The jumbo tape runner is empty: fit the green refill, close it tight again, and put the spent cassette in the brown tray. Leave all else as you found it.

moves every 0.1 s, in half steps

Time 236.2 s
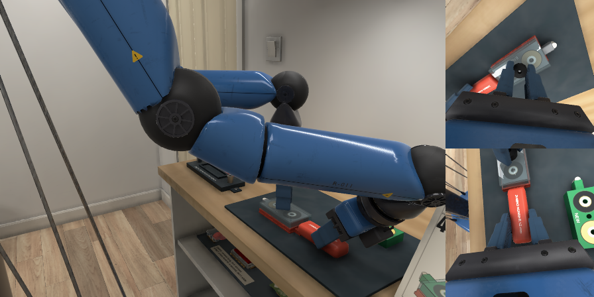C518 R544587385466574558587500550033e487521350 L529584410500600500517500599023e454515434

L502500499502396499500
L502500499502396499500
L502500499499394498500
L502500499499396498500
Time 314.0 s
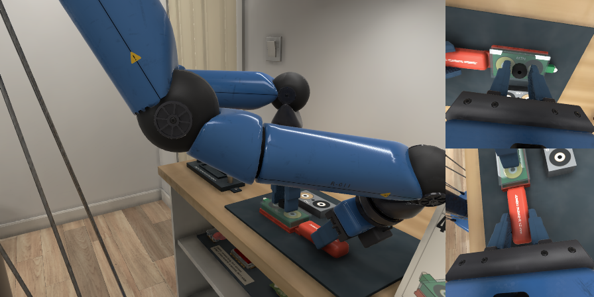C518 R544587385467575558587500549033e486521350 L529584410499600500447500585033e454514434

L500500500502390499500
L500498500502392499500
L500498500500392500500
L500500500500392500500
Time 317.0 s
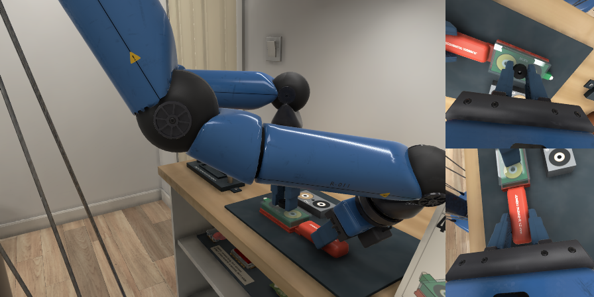C518 R544587385468575558588500548033e486521350 L529584410499600500444500583024e454514434

L500500500500608500500
L500500500500608500500
L500500500500610500500
L500500500498610501500
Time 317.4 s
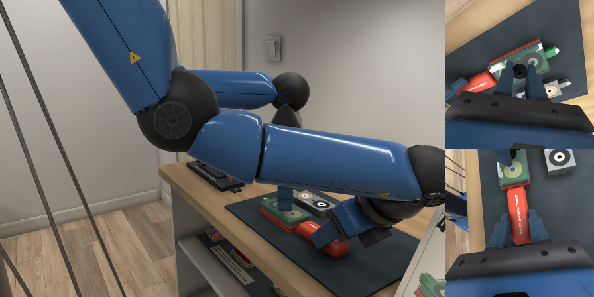C518 R544587385468575558587500548033e486521350 L529584410500600500524500597024e454514434

L500500500498608501500
L500500500498608501500
L500500500498608501500
L500500500498608501500
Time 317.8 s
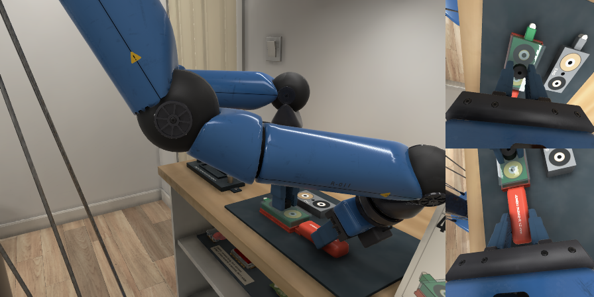C518 R544587385467575558587501548033e486521350 L529584410499600500588500547024e454514434

L500500500498608501500
L499500498498608501500
L499500498500608500500
L499500498500610500500
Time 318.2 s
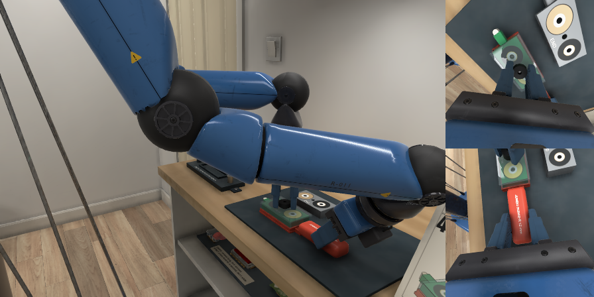C518 R544587385467575558587500549033e486521350 L530584410500600500594500467024e454514434

L500500500498608501500
L500500500499608503500
L500500500500608500500
L500500500500610500500
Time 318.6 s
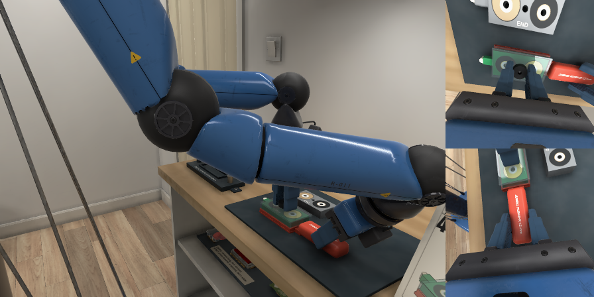C518 R544587385467575558587500549033e486521350 L530584410500600500539500408024e454514434

L498500501500602500510
L498500501500562500500
L498500501500520500500
hold
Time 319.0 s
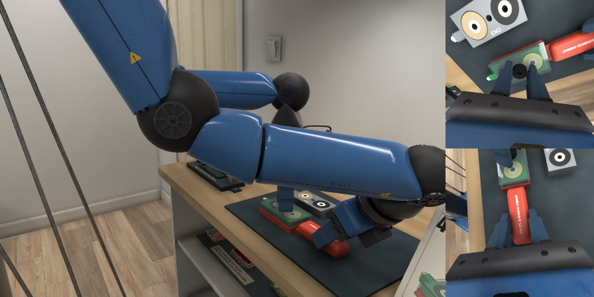C518 R544587385467575558587500549033e486521350 L529584410500600500491500400034e454514434

hold
hold
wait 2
L500500500500456500500
L500500500500410500500
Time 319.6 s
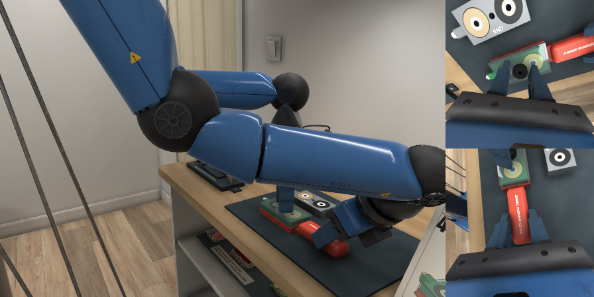C518 R544587385467575558587500549033e486521350 L529584410500600500505500400034e454514434

L500500500500396500500
L500500500500394500500
L500498500502394499500
L500498500503394501500
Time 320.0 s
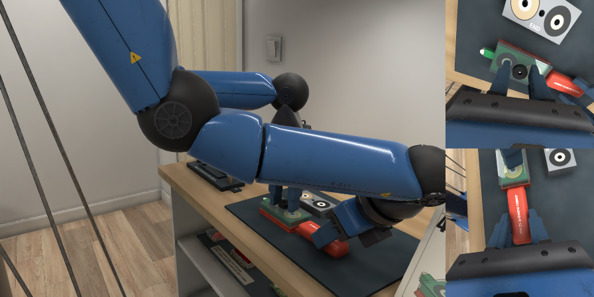C518 R544587385467575558587500549033e486521350 L529584410500600500576500435034e454514434

L500500500500394500500
L500500500500394500500
L500500500500396500500
L500498500500396500500
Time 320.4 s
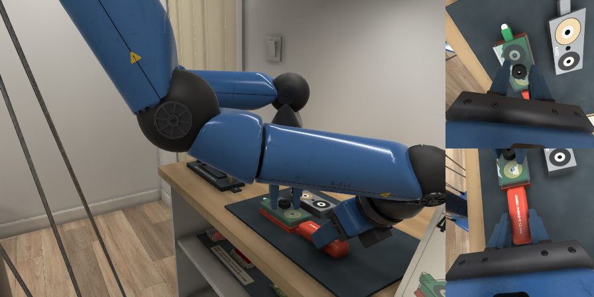C518 R544587385467575558587500549033e486521350 L530584410500600500599500510034e454514434

L500500500500394500500
L500500500500394500500
L500500500500394500500
L500500500500396500500
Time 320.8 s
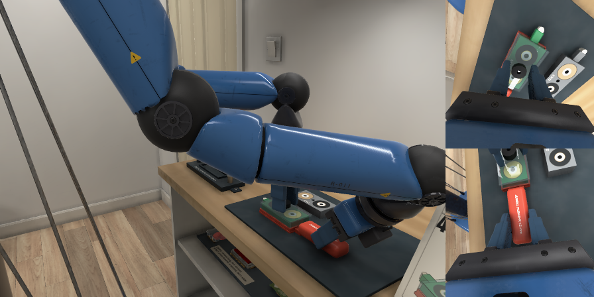C518 R544587385467575558587500549033e486521350 L530584410500600500560500580034e454514434

L500500500500396500500
L500498500500394500500
L500498500500394500500
L500500500500402500500
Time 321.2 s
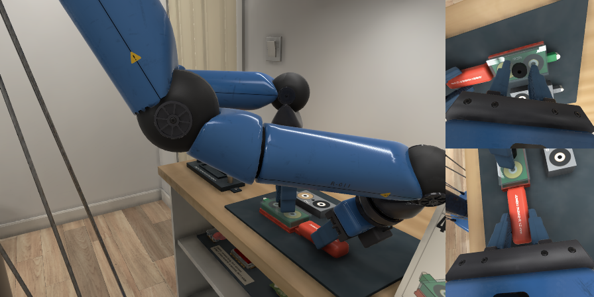C518 R544587385467575558587500549033e486521350 L530584410500600500494500600034e454514434

L499500498500440500500
L497500499500480500500
hold
L500500500500500500466
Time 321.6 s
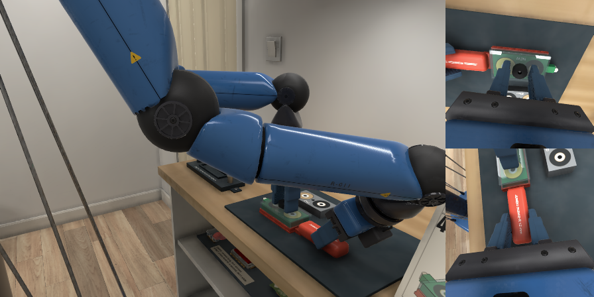C518 R544587385467575558587500549033e486521350 L530584410500600500458500591034e454514434

hold
L500498500
hold
hold
hold
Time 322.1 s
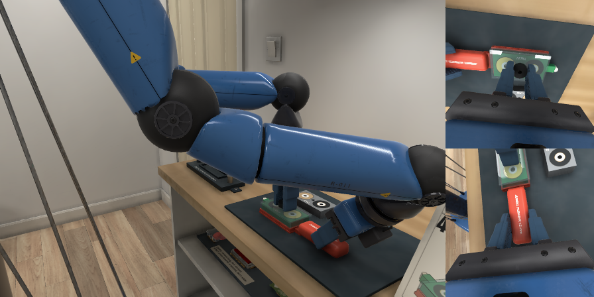C518 R544587385467575558587500549033e486521350 L530584410500600500458500591023e454514434

L500500500500508500500
L500500500500542500500
L500500500500578500500
L500500500500594500500
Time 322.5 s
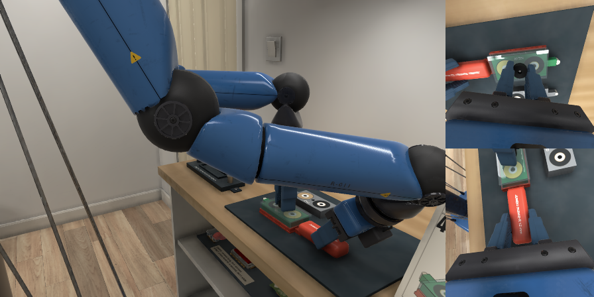C518 R544587385467575558587500549033e486521350 L530584410500600500489500599023e454514434

L500500500500596500500
L500500500500598500500
L501500502500598500500
L501500502500598500500
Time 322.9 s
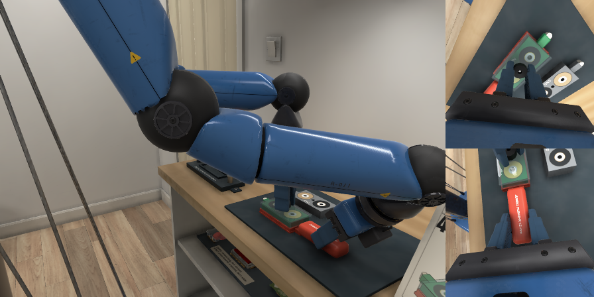C518 R544587385467575558587500549033e486521350 L530584410500600500552500586023e454514434

L501500502500598500500
L499500503500598500500
L499500503500598500500
L501500502500598500500
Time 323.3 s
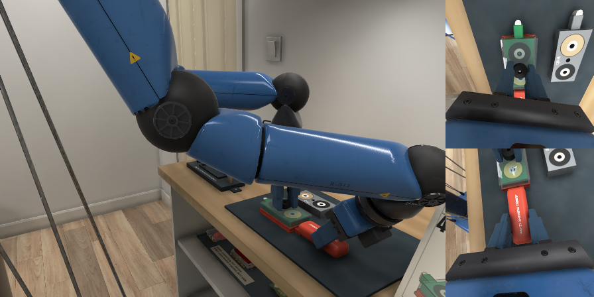C518 R543587385468575558588500548033e486521350 L530584410500600500598500518023e454514434

L501500502500596500500
L501500502500592500500
L501500502500586500500
L500500500500570500500
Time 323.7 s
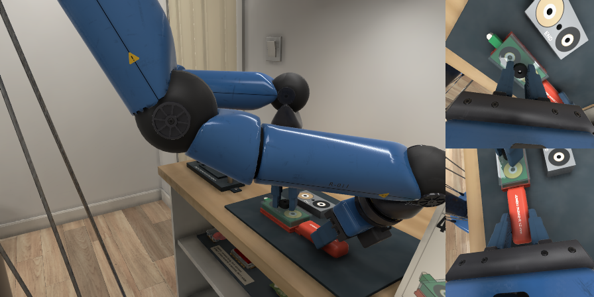C518 R543587385468575559588500548033e485522350 L530584410500600500587500452023e454514434

L500500500500552500500
L500500500500532500500
hold
hold
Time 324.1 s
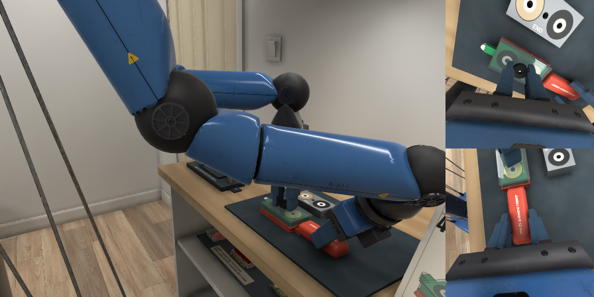C518 R543587385468575559588500547033e485522350 L530584410500600500574500433023e454514434

R500500500500496500517 L500500500500504500515
hold
hold
hold
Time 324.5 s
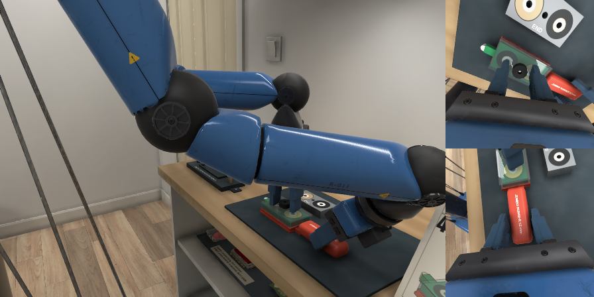C518 R544588385468575558588500548041e486522350 L530584410500600500573500432038e454514434

hold
hold
hold
hold
R500488500 L500488500
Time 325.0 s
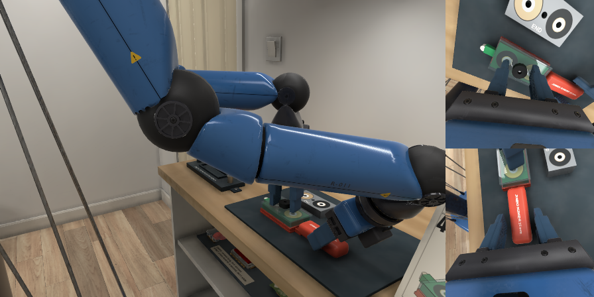C518 R544588385467575558587500549050e486521350 L530584410500600500573500431038e454514434

R500474500 L500474500500498500526
R498460501498502494500 L500460500500494500500
R499452503495502487500 L501454502497484499500
R503460507488504470500 L503466503495464498500
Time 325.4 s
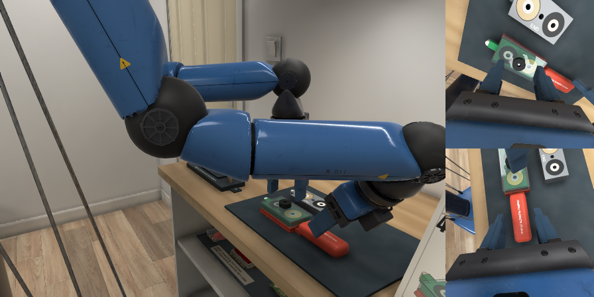C518 R544580385472577557588497548050e481524350 L530577410500600499577499436061e453515434

R507472512483508451500 L506486504493446498500
R508478516479510440500 L508498505491436499500
R510480515477512436500 L511500506489432498500
R509480513477512436500 L511502506487430499500
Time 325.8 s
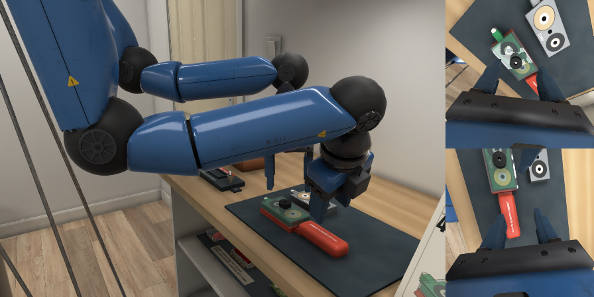C518 R546574388511589544583467545050e460529352 L532575411504600493597495478064e453516436

R509478512478510438500 L511502506485430501500
R511478511480510443500 L510502505486430503500
R508480510483508451500 L510502505486430503500
R505484507488506464500 L511502506485430506500
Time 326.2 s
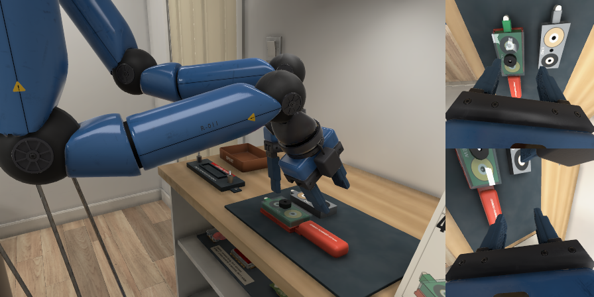C518 R548569390551581528567442547050e442530348 L534576412508599485595497532064e452517439

R503490503492504479500 L511502506483430506500
R501496502496502491500 L511502506483430506500
L510502505482432509500
L510502505481432512500
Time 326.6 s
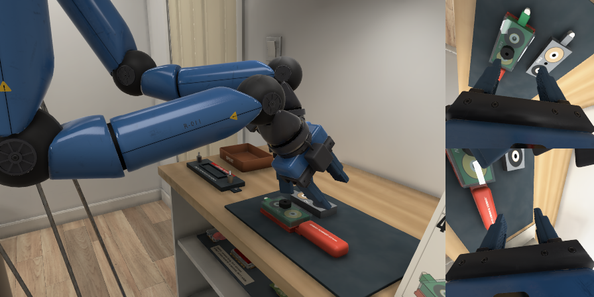C518 R548568391560577524562437548050e439530347 L537576414512597478565510576064e451517441

L511502506481432512500
R500500500 L509502507481434512500
L508502505480434514500
R500500500 L510502505478434515500
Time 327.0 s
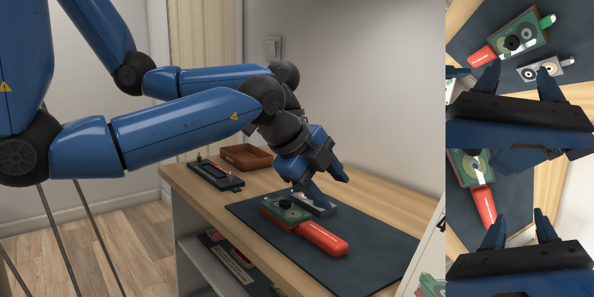C518 R548568391560577524562437548050e439530347 L539577415516594470517527595064e451518443

L511500506479434517500
L511500506477434519500
L511500506477436518500
L510502505477436519500
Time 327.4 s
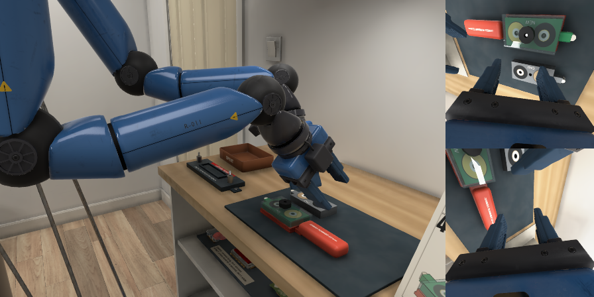C518 R548568391560577524562437547050e439530347 L542577416520591463466541584064e450518445

L510502505476436520500
L509500507474438523500
L509500507473438523500
L511500506473438525500
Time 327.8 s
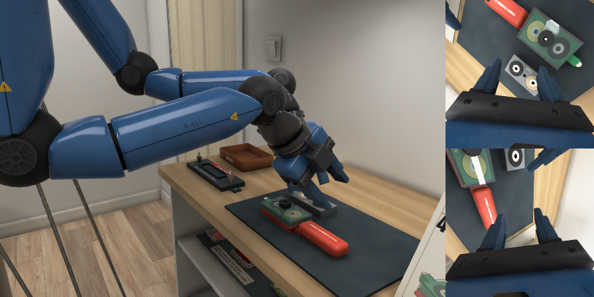C518 R548568391560577524562437547050e439530347 L544577417523588458429545554064e450518447

L511502506473440525500
L510500505471442526500
L508500505470442529500
L509500507471442530500
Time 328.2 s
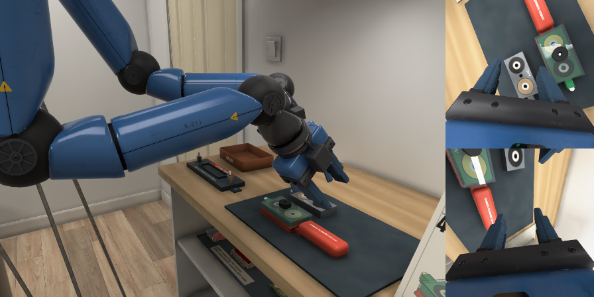C518 R548568391560577524562437547050e439530347 L546578419527582450405531499064e451518449

L511500506471444530500
L510500505474450527500
L506502504477458524500
L503502503483470517500
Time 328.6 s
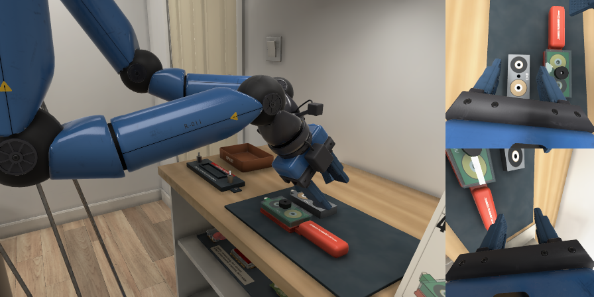C518 R548568391560577524562437548050e439530347 L548578420530578445409506459064e452517450

L503500501491482510500
L501498502495492504500
hold
hold
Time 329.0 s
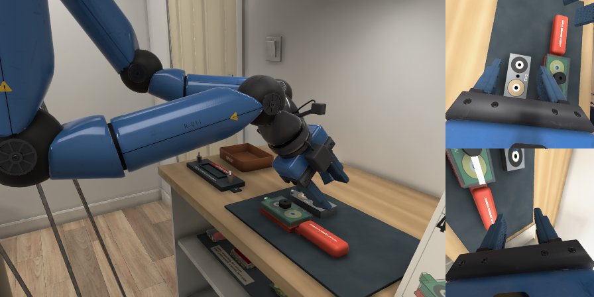C518 R548568391560577524562437547050e439530347 L549578420531576444413499451064e452517451

hold
L499524498502500499497
L499544496
L499542496
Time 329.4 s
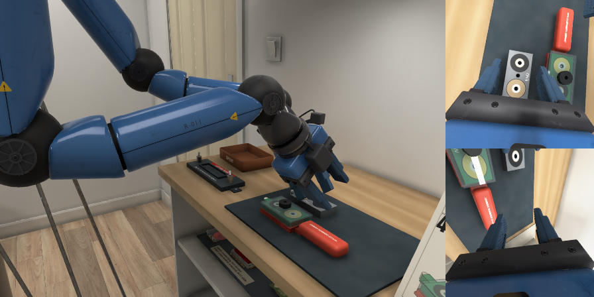C518 R548568391560577524562437548050e439530347 L548584420531577444413500451063e453517451

L500528500
L500514500
hold
hold
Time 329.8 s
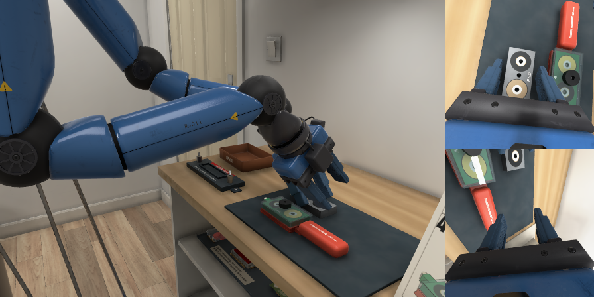C518 R548568391560577524562437548050e439530347 L549587420532577444413500451061e455516451

L498500501500500500460
L500500500500500500460
L500500500500500500460
L500500500500500500490
L500500500500500500490
L500500500502500499490
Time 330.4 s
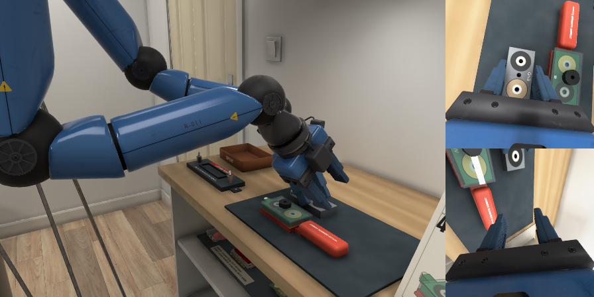C518 R548568391560577524562437547050e439530347 L549587420531577444413500451047e455516451

hold
hold
hold
hold
L500490500
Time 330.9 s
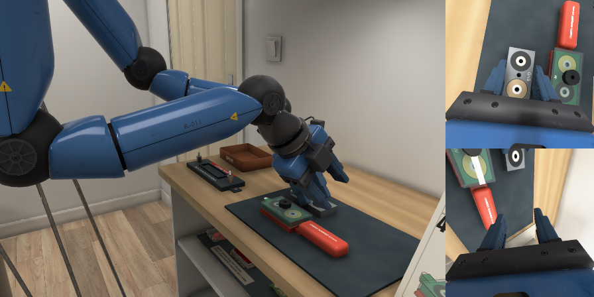C518 R548568391560577524562437548050e439530347 L549587420532577444413500451047e454516451

L500478500
L500460500
L499444503
L494442517
